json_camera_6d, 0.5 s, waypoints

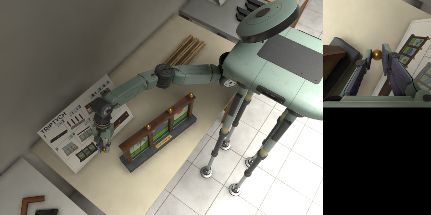R -271 193 1339, -9 79 61, -98 -19 10, 22. Base. Camera 1360, 0 -53 -85
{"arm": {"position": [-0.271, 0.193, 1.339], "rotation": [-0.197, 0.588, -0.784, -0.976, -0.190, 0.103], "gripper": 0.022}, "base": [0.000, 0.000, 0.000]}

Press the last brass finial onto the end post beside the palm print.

{"arm": {"position": [-0.226, 0.114, 1.249], "rotation": [0.016, 0.609, -0.793, -1.000, 0.008, -0.014], "gripper": 0.012}, "base": [0.000, 0.000, 0.000]}
